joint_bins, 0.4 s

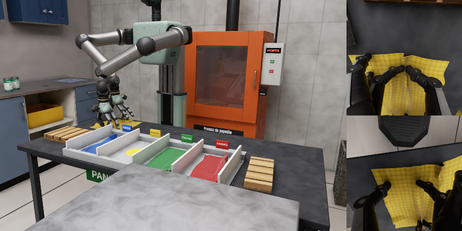R joints 86 17 -125 110 -50 -14 80, 375 -51 16, -2 10 -99, -14 98 10, 54, tips 0 -39 145, 23 102 129, 0 33 146, -23 98 133. L joints 82 5 -118 71 -61 0 -104, 543 29 8, 1 0 -100, 15 -99 0, 0, tips 0 11 143, 23 -77 145, 0 -6 144, -23 -78 145. Torso joints 817. Base. Camera 1484 1253 460, -77 -59 -25, -61 79 1

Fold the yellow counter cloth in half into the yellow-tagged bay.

126 108 133 121 113 129 145 107 128 123 129 128 130 127 128 137 130 128 128 128 128 128 128 128 128 128 128 0 128 128 128 128 128 128 128 128 128 128 128 128 128 128 128 128
